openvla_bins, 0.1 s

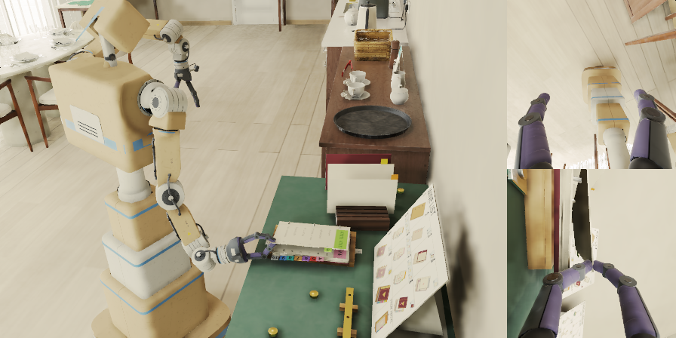R 59 234 1501, 94 -27 -18, -32 -87 -36, 0, tips 0 -5 144, 0 6 146. L -291 -295 2025, 6 87 48, 73 29 -61, 126, tips 0 75 146, 0 -74 147. Base. Camera 1007, -6 -87 -48

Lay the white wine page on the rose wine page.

128 131 129 125 126 134 0 128 128 129 128 128 128 128 128 128 128 128 128 255 128 128 128 128 128 128 128 128 128
